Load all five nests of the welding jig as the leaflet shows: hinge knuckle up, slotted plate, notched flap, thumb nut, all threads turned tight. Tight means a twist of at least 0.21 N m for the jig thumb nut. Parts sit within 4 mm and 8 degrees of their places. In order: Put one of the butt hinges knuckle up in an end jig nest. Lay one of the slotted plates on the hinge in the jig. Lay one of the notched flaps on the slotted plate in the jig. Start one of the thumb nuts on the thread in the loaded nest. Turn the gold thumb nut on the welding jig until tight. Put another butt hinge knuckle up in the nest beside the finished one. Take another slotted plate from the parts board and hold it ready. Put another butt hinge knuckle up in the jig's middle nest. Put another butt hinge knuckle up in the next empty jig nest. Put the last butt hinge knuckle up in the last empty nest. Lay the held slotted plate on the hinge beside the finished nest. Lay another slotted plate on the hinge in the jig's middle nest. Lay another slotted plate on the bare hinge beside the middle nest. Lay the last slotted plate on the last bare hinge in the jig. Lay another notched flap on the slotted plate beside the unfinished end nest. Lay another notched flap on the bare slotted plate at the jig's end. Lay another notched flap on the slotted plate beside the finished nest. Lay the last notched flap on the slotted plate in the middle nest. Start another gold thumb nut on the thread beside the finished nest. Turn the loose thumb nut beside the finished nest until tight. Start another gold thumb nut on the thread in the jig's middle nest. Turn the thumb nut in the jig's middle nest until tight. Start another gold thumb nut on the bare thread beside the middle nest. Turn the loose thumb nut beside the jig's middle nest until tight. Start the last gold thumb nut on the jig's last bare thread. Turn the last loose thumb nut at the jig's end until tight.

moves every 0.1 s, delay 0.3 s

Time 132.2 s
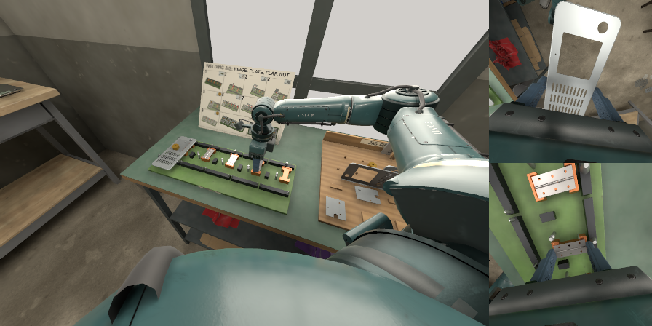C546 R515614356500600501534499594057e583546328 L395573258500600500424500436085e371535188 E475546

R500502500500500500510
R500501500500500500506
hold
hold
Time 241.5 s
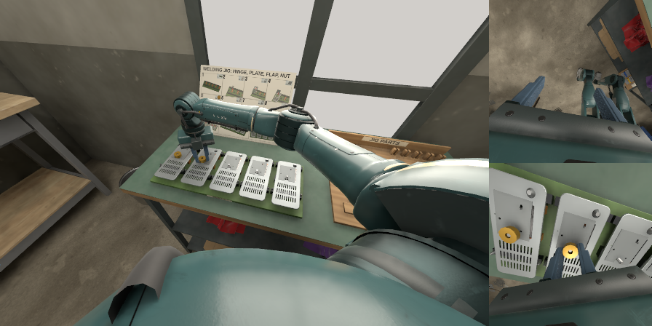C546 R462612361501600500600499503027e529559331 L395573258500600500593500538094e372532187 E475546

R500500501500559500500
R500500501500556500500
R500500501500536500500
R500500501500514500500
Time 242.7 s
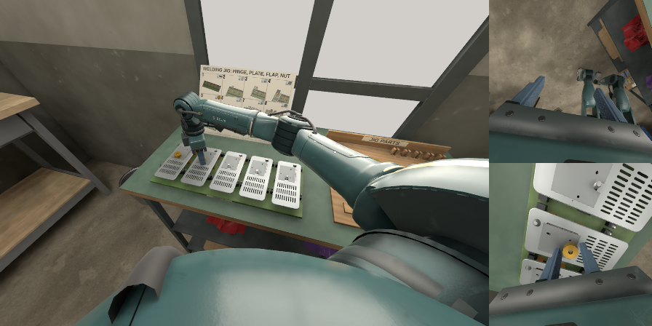C546 R461612361501600499531499405036e528562330 L395573258500600500593500538094e372532187 E475546

R500500500500454500500
R500500500500443500500
R500501500500441500500
R500500499500441500500
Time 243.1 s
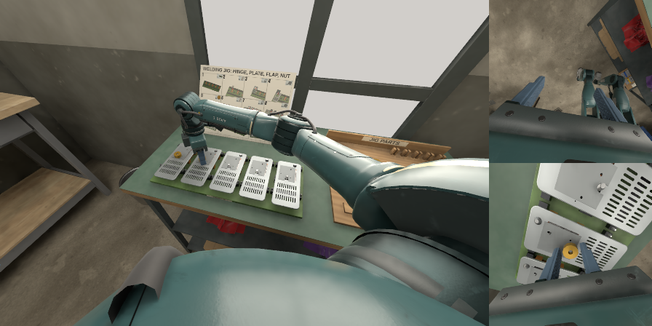C546 R461612361501600499552499414036e528561331 L395573258500600500593500538094e372532187 E475546

R501500500500441500500e501498501
R500500500500441500500
R500501500500441500500
R500500500500441500500
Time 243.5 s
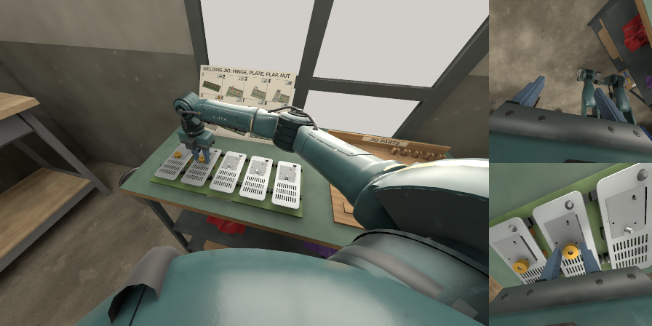C546 R462612361501600500598499482036e529559331 L395573258500600500593500538094e372532187 E475546

R501500500500441500500
R501500500500441500500
R500499501500442500500
R500500500500442500500
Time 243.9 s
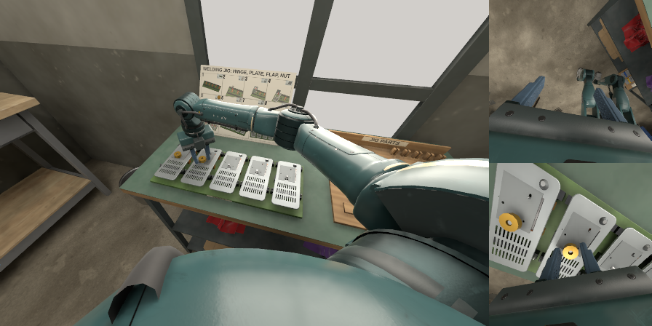C546 R462612361501600500578499562036e529557332 L395573258500600500593500538094e372532187 E475546

R500500500500441500500
R500500500500441500500
R499500500500441500500
R499500500500441500500
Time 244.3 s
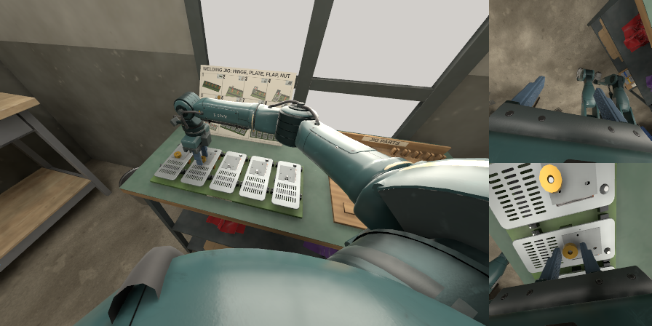C546 R462612361501600500505500600036e530556332 L395573258500600500593500538094e372532187 E475546

R500500500500441499500
R500500500500441499500
R500500500499441500500
R500500500499441500500
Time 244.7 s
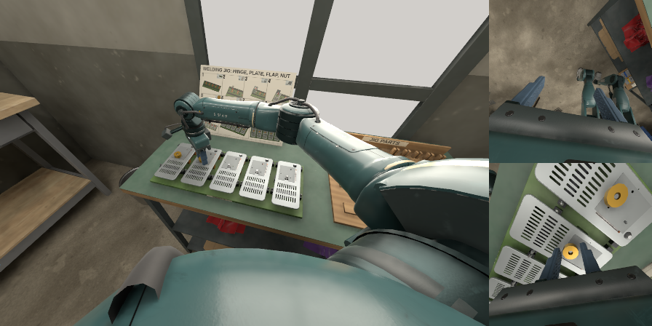C546 R462612362501600500428500570036e530554332 L395573258500600500593500538094e372532187 E475546

R500500500500441500500
R500500500500441500500
R500500500500445500500
R500500500500465500500
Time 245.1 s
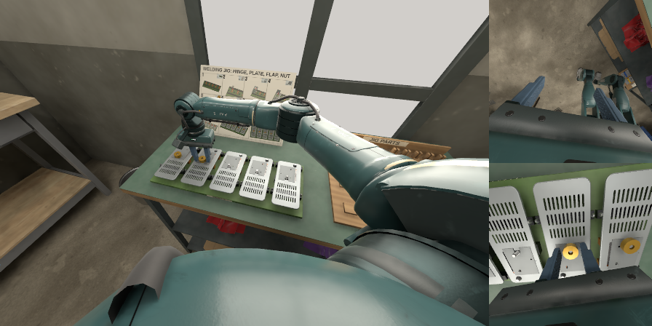C546 R462612362501600500400501492036e529553333 L395573258500600500593500538094e372532187 E475546

R500500500500486500500
hold
hold
R500500500500500500478
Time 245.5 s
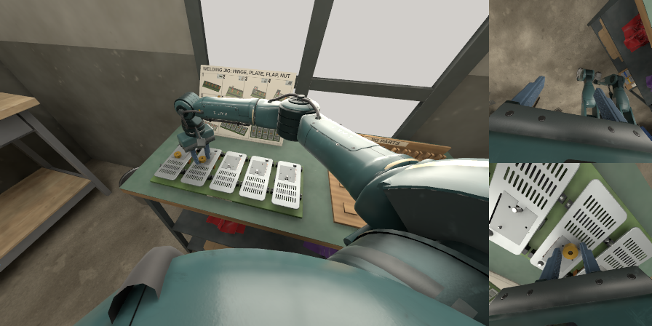C546 R462612362501600500424500435036e530552333 L395573258500600500593500538094e372532187 E475546

hold
hold
hold
R500500500500504500500
